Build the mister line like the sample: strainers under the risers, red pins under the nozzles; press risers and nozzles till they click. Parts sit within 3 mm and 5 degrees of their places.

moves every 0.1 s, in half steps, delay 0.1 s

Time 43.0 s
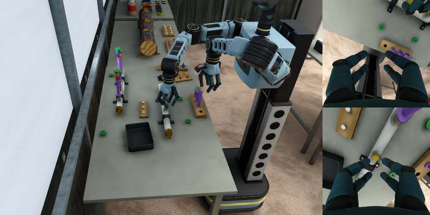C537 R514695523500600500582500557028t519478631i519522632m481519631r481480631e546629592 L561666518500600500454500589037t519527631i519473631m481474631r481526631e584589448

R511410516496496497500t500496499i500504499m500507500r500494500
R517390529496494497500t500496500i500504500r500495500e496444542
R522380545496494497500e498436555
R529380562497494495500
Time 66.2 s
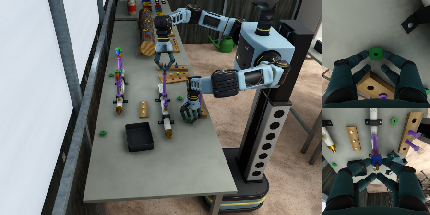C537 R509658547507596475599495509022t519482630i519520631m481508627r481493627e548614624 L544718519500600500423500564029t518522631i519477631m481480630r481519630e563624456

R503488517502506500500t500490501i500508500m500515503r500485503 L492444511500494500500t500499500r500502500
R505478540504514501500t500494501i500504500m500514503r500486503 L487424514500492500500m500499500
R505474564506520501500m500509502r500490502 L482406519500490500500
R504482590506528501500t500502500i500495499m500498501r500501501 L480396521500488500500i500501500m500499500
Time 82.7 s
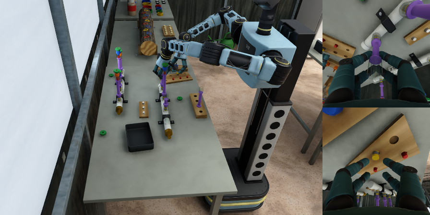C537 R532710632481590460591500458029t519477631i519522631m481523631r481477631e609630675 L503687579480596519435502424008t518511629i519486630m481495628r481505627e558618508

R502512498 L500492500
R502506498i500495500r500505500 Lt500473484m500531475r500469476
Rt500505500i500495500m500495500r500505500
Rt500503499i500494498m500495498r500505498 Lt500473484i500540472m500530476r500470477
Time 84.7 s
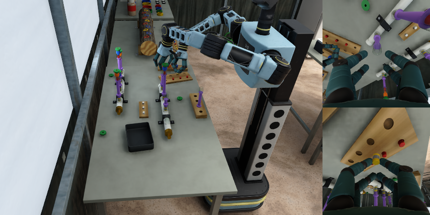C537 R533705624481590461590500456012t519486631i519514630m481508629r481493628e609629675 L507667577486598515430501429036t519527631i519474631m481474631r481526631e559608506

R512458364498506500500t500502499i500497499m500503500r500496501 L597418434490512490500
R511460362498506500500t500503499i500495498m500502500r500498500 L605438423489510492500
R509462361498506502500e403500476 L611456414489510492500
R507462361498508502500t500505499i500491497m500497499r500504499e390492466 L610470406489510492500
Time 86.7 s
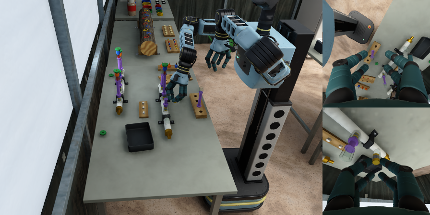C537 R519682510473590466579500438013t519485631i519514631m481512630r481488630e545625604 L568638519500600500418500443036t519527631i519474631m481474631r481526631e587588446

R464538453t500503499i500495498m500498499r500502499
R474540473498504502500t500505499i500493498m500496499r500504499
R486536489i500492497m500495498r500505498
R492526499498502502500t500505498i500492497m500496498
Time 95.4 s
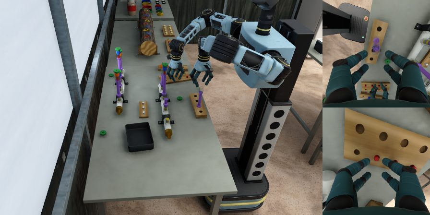C537 R528713616501600500582500557025t519479631i519521631m481521631r481480631e579632666 L557679549500600500406500466036t519527631i519474631m481474631r481526631e562599477

R502508498t500505500i500494500r500505500
R502504498t500505500i500495500m500495500r500505500
Rt500501500i500498500m500499500r500501500
Rt500508497i500487495m500488495r500512495
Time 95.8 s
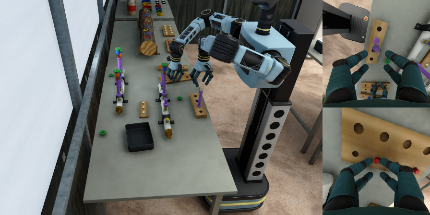C537 R528716616501600500582500557013t519485631i519515631m481516631r481485631e578632666 L557679549500600500406500466036t519527631i519474631m481474631r481526631e562598477

R502498498t500515493i500477488m500478489r500522489
R502488498t500516493i500476488m500477489r500523489
R503476496t500514494i500478489m500485493r500515493
R500458490t500513494i500479489m500486493r500513493
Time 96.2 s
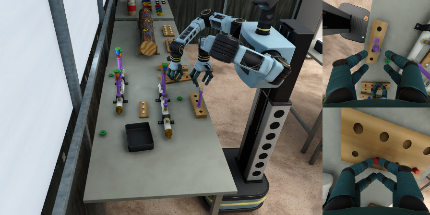C537 R528715616500600500582500557006t519489630i519511630m481506627r481495627e578632666 L557679549500600500406500466036t519527631i519474631m481474631r481526631e562598477

R497442481t500512495i500481491m500488494r500512494 L503498496
R491424462t500510496i500482492m500489495r500511495
R488410445i500483492m500491495r500509495
R482402432t500509497i500484493m500491496r500509496
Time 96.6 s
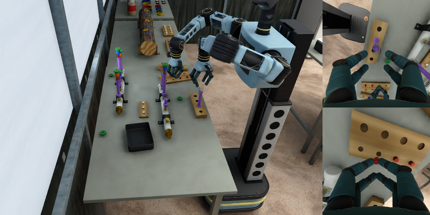C537 R527707613500600500582500557006t519489630i519511630m481506628r481495628e578630666 L557679549500600500406500466036t519527631i519474631m481474631r481526631e562598477

R477400423t500508497i500485493m500492496r500508496
R472400420i500486494m500493497r500507497e443462455
R469402415t500507497i500487494m500494497r500506497
R467406415i500488495m500495498r500505498
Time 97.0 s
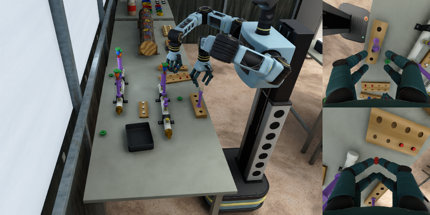C537 R523690601500600500582500557007t519489630i519511630m481506628r481495628e571625660 L557679549500600500406500466036t519527631i519474631m481474631r481526631e562598477

R465412412t500506498i500489496r500504498
R465422414m500496498
R464434418
R468450427i500490496
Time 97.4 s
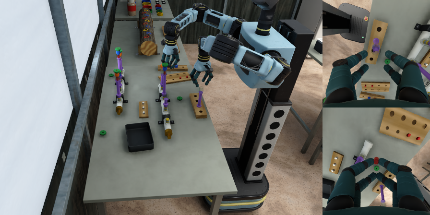C537 R517675587501600500582499557007t519488630i519512631m481507628r481494628e561619650 L557679549500600500406500466036t519527631i519474631m481474631r481526631e562599477

R471466436t500506498m500497499r500503499
R477482447t500505498i500491496
R483496460m500498499r500502499
R490504474i500492497
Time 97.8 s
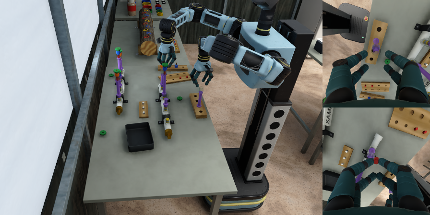C537 R511669576501600500582499557007t519488630i519512631m481507628r481494629e554616639 L557679549500600500406500466036t519527631i519474631m481474631r481526631e562599477

R496508487m500498499r500502499
R499506494
hold
hold
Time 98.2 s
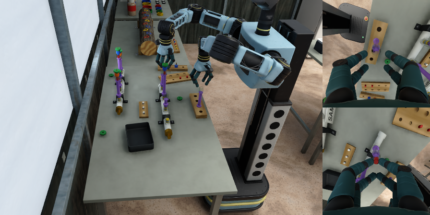C537 R510670572501600500582499557007t519488630i519512631m481507628r481494629e552616636 L557679549500600500406500466036t519527631i519474631m481474631r481526631e562599477

hold
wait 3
R502504500 L502518500
R502510502 L500536502
R502516502i500491496m500497499r500503499 L500558502
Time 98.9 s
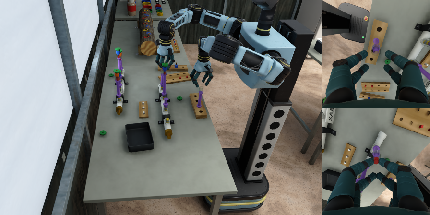C537 R510670572500600500582500557007t519488630i519512631m481507628r481494629e552616636 L557681549500600500406500466036t519527631i519474631m481474631r481526631e562599477

R502518502 L500568502
R502514500 L502566498
R502508498t500504499i500493497m500498499r500502499 L504554499t500495500i500505500m500506500r500494500
R502504498t500501500i500498500m500499500r500501500 L504538499t500489500i500511500m500512500r500488500
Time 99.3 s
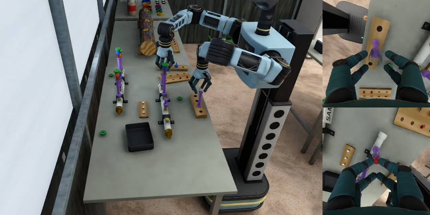C537 R509673573501600500582500557007t519488630i519512631m481507629r481494629e552618636 L557692549500600500406500466036t519527631i519474631m481474631r481526631e560603480

R502502498t500499500i500501500m500501500r500499500 L502522498t500489500i500511500m500512500r500488500
R502502498t500497500i500503500m500503500r500497500 L502510498t500489500i500511500m500510500r500492500
R502500498t500495500i500505500m500505500r500495500 Lt500496500i500504500m500505500r500494500
R506494503t500493500i500507500m500509501r500490501 Lt500498500i500499500m500501500r500498500
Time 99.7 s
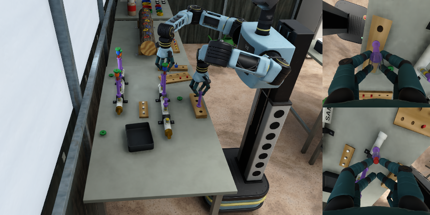C537 R510674573501600500582500557012t519486631i519514631m481509629r481492629e552618636 L557696549500600500406500466013t519514631i519485631m481486631r481514631e559606481

R510490510t500495500m500509502r500490502 Lt500490496i500516493m500516493r500483493
R518486522m500507502r500492502 Lt500480490i500531482m500530482r500470482
R525484533m500505501r500495501 Lt500477487i500537476m500533477r500467477
R534490547 L502492500t500479488i500533479m500526482r500475482
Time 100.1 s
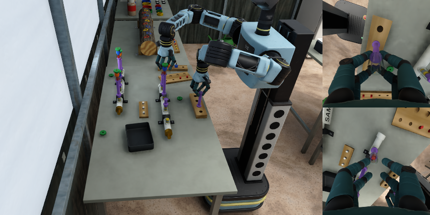C537 R511672575500600500582500557024t519480631i519520631m481518631r481482631e553618638 L557696549500600500406500466009t519512630i519486630m481495628r481505628e559606481

R540500558r500498500 L502484500i500533480m500525483r500475483e504486501
R547516567 L502472500t499480489e507482497
R548530570 L500466498i500534480
R548542570 L494468491t500479489i500534479m500526482r500474482
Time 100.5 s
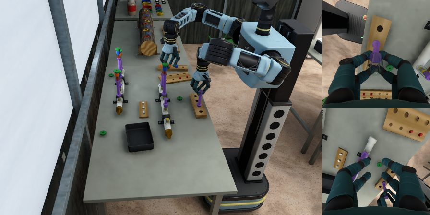C537 R518673585500600499582500557024t519480631i519520631m481520631r481480631e559618648 L557693549500600500406500466009t519512630i519486630m481495628r481505628e559604481

R547550567 L483474481
R546558563 L464476463500500498500
R546562561 L447474446
R544564561 L428468428500500498500
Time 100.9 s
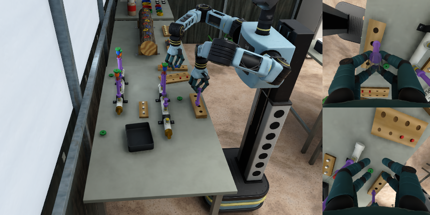C537 R525682597500600499582500557025t519480631i519520631m481520631r481480631e568622658 L553688546500600500406501466009t519512630i519486630m481495628r481505628e561602477

R544564561 L417464418500500498500
R544562561 L410462413500500498500
R544560561 L408462410500500498500
R540556558 L406460410500500498500
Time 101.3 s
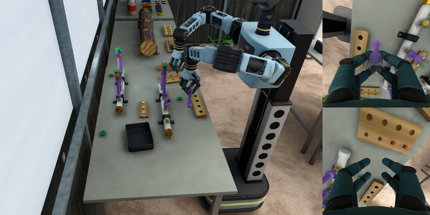C537 R532693607500600499582500557025t519480631i519520631m481520631r481480631e578627666 L539682532502600501406502466009t519512630i519486630m481495628r481505628e564603465

R537554551 L408460410500500498500
R533548544 L412462415500500498500
R526546535 L419466420500500498500
R521540528 L429472430
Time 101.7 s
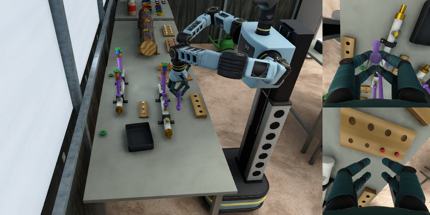C537 R538702616500600500582500557025t519480631i519520631m481520631r481480631e588630671 L523676517504600502406505466009t519512630i519486630m481495628r481505628e567605457

R515536519 L442480441
R510530512 L454492453498500500500
R507526505 L466502465
R504520503 L480508478
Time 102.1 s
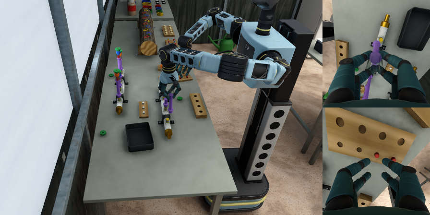C537 R540708620501600500582500557025t519480631i519520631m481520631r481480631e591631672 L513673508505600502406506466009t519512630i519486630m481495628r481505628e567606456

R504514501 L490510488500500500500
hold
hold
L502500498
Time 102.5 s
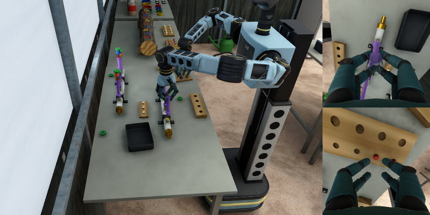C537 R540711620501600500582500557025t519480631i519520631m481520631r481480631e591631672 L511675506506600502406506466009t519512630i519486630m481495628r481505628e567608456

R500498498
hold
hold
Lt500480490m500525483r500475483
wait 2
L504504499497500504500
L504512501497500506500
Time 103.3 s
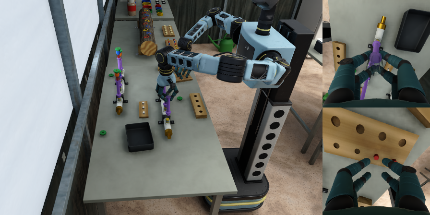C537 R540711620500600500582500557025t519480631i519520631m481520631r481480631e591631672 L511675506505600502406506466009t519512630i519486630m481495628r481505628e567608456

L504520501497500506500
L504526501e497502504
L504520499
L502510498
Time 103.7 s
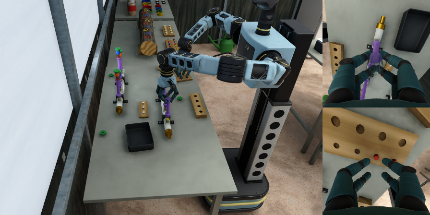C537 R540711620500600500582500557025t519480631i519520631m481520631r481480631e591631672 L511678506503600500406503466009t519512630i519486630m481495628r481505628e566608456

hold
hold
L502508498
L502516498
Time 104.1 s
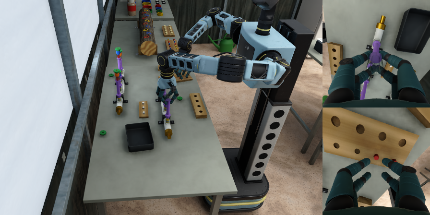C537 R540711620500600500582500557025t519480631i519520631m481520631r481480631e591631672 L511679506503600500406503466009t519512630i519486630m481495628r481505628e566608456

L502524498
L502528498
L502534498
L502538498500500500500t499479489i500533480m500526483
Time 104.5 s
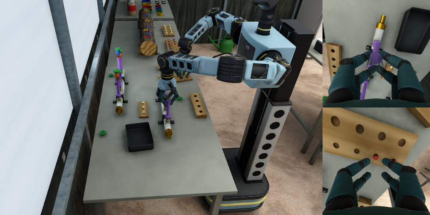C537 R541711620500600500582500557025t519480631i519520631m481520631r481480631e591631672 L512681506502600500406502466008t519512630i519487630m481495628r481505628e566609456

L501538496t499478488i500534479m500527481r500473481
Lt499475487i500537476m500530478r500470478
Lt500473485i500540472m500533474r500467474
Lt500471483i500543468m500535470r500465470
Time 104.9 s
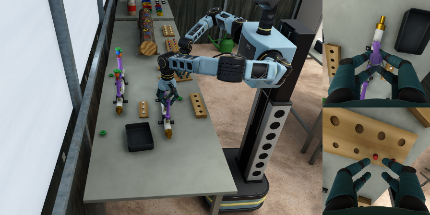C537 R541711620500600500582500557025t519480631i519520631m481520631r481480631e591631671 L512682506502600498406501466008t519512629i519487629m481495628r481505628e565609457

Lt500471482i500543467m500536469r500464469
hold
R496504497 L502524498t500470482i500543466m500536468r500464468
R496514497 L502508498i500544465m500537467r500463467
R496522499 L500498498t500469481i500544464m500537466r500463466
R498524500e490496498 L500492498
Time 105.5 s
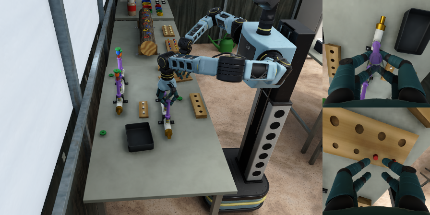C537 R540712620500600500582500557025t519480631i519520631m481520631r481480631e590632671 L512682506502600498406502466008t519511628i519487629m481495628r481505628e565609457

R502520500t500504500i500495500m500496500r500504500 L502492498
R502512498 Lt499471482i500544465m500536468r500464468
R504506499t500504500i500495500m500496500r500504500 Lt499472483i500543467m500535470r500465470
Rt500504500i500495500m500496500r500504500 Li500542468m500534471r500466471
